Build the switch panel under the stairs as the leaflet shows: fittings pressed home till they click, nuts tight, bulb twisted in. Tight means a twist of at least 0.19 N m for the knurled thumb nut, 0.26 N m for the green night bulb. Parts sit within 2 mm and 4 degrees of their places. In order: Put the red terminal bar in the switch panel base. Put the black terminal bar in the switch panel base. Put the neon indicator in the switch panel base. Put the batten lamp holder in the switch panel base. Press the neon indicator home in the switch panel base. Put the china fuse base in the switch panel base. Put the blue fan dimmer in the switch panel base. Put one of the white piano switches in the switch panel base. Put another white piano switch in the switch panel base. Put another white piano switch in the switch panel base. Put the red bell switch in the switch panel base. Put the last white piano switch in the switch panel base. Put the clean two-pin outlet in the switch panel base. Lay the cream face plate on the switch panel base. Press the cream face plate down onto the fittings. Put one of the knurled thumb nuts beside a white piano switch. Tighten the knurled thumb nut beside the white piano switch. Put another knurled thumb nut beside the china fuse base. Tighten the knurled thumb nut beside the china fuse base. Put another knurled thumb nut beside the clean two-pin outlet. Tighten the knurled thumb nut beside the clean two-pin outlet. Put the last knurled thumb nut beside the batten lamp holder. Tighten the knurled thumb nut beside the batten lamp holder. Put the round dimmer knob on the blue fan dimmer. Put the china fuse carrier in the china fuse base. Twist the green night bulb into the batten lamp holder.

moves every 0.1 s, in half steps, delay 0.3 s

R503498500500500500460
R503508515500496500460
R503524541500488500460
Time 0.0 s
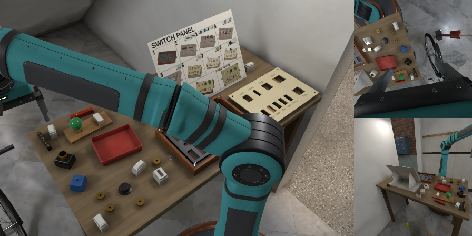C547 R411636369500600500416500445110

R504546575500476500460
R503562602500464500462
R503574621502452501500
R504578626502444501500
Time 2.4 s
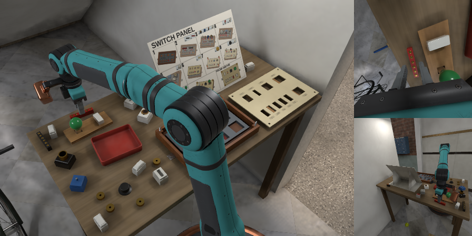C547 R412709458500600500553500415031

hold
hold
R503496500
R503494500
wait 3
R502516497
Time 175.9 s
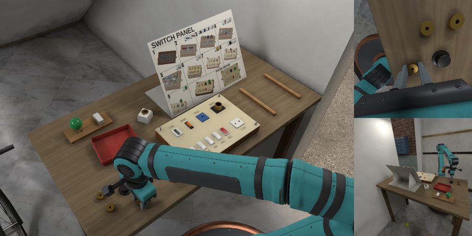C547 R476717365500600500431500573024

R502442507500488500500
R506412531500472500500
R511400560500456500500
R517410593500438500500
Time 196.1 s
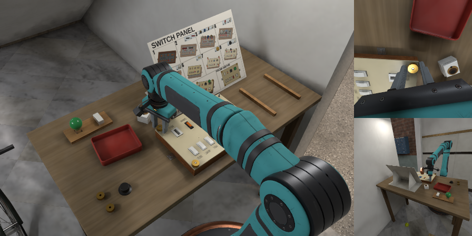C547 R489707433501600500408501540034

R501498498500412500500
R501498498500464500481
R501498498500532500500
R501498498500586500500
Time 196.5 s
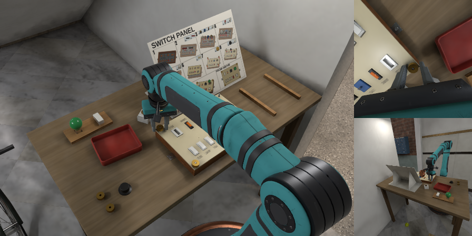C547 R489707433500600500407500463034

R501498498500620500500
R501498498500632500500
R501498498500634500500
R501498498500634500500
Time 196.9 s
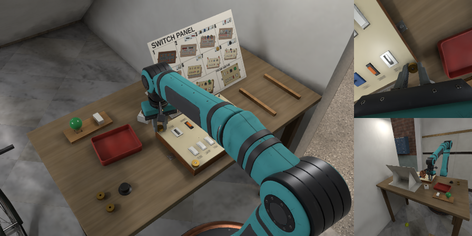C547 R489707433500600500401500483024

R501498498500632500500
R501498498500632500500
R501498498500632500500
R501498498500634500500
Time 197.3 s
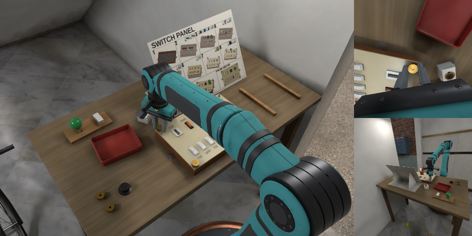C547 R489707433500600500420500561024

R501498498500634500500
R501498498500632500500
R501498498500632500500
R501498498500624500500
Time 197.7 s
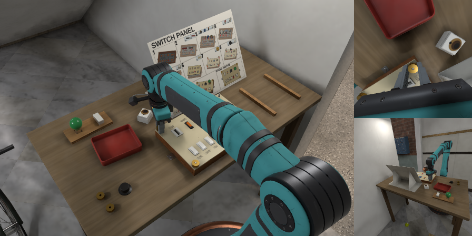C547 R489707433500600500479500598024

R501498498500588500500
hold
R501498498500514500500
hold
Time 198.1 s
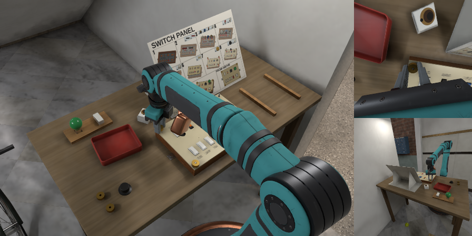C547 R489707433500600500562500578024

hold
R501498498500454500515
R501496498500410500510
R501496498500376500500
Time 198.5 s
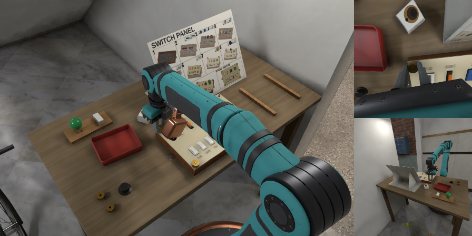C547 R489707433500600500571500570024

R501498498500368500500
R501498498502366501500
R501498498502368501500
R501498498502368501500
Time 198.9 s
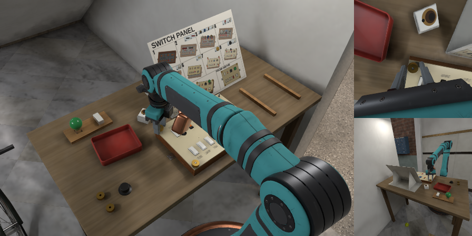C547 R489707433500600500536500593034

R501498498501368498500
R501498498501368498500
R501498498503368500500
R501498498502368501500
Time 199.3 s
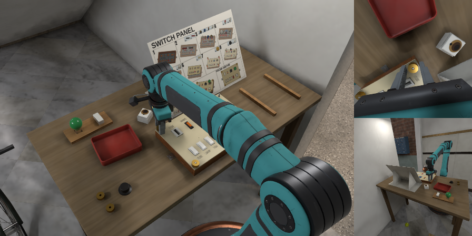C547 R489707433500600499448500585034

R501498498502366501500
R501498498500366500500
R501498498500374500500
R501498498500414500500
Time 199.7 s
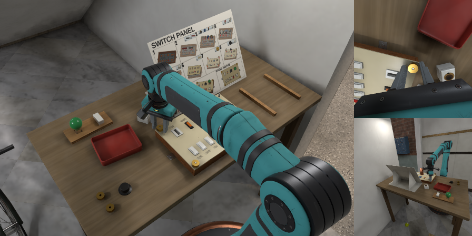C547 R489707433500600500405500530034

R501498498500464500481
R501498498500532500500
R501498498500586500500
R501498498502620501500
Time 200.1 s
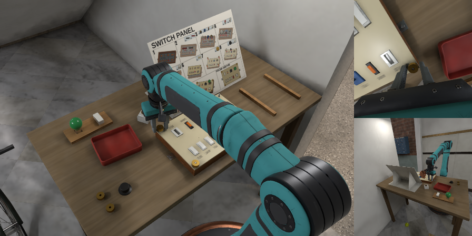C547 R489707433500600500411500455034

R501498498502632501500
R501498498500634500500
R501498498500634500500
R501498498500632500500
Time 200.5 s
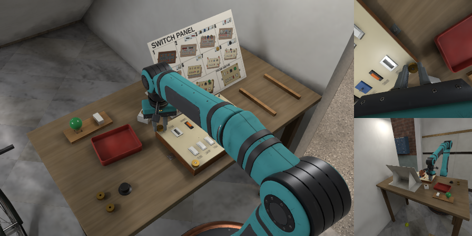C547 R489707433500600500400500503024

R501498498500632500500
R501498498499632502500
R501498498499632502500
R501498498499632502500
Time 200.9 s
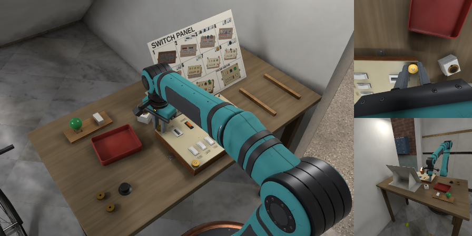C547 R489707433500600500434500575024

R501498498500634500500
R501498498500634500500
R501498498500626500500
R501498498499586502500
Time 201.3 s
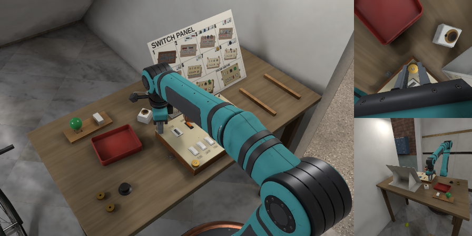C547 R489707433500600500509500600024

R501498498499536502514
R501498498500468500510
R501498498500414500500
R501498498500380500500
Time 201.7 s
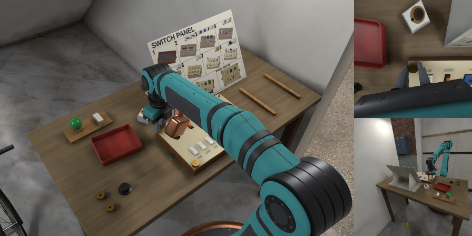C547 R489707433500600500567500574024

R501498498500370500500
R501498498500368500500
R501498498501366498500
R501498498501366498500
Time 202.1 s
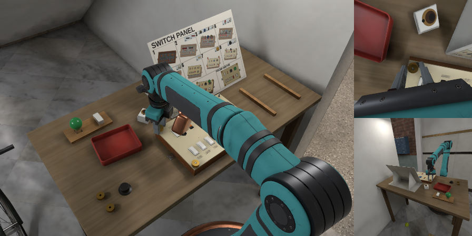C547 R489707433500600500536500593034

R501498498501368498500
R501498498500368500500
R501498498502368501500
R501498498502366501500
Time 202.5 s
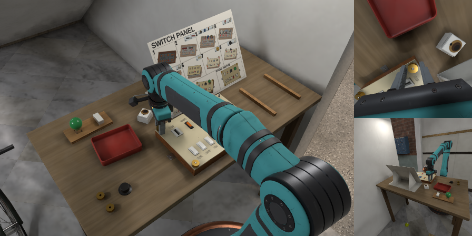C547 R489707433500600500447500585034

R501498498502368501500
R501498498500368500500
R501498498500376500500
R501498498500412500500
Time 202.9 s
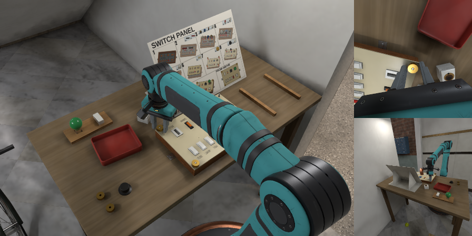C547 R489707433500600500402500520034

R501498498500462500481
R501498498500532500500
R501498498502586501500
R501498498502620501500
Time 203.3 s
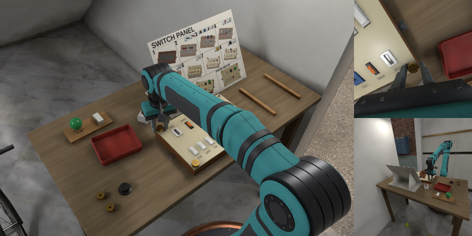C547 R489707433500600500411500455033

R501498498500632500500
R501498498500634500500
R501498498500632500500
R501498498500632500500
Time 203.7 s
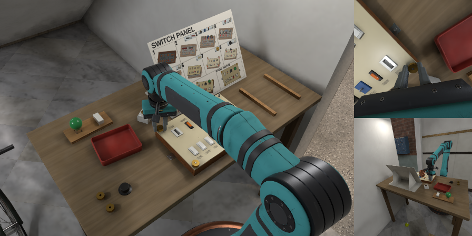C547 R489707433500600500400500503024

R501498498500632500500
R501498498500634500500
R501498498500634500500
R501498498500632500500
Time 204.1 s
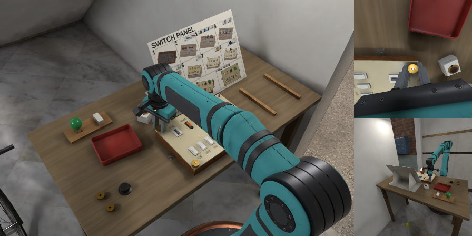C547 R489707433500600500434500575024

R501498498500632500500
R501498498500632500500
R501498498500626500500
R501498498500588500500
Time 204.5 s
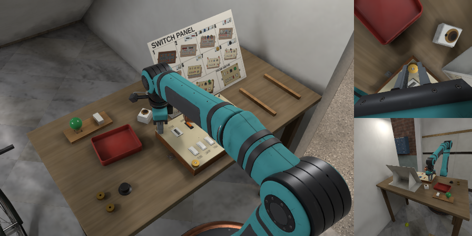C547 R489707433500600500509500600024

hold
hold
R501498498502502501500
hold
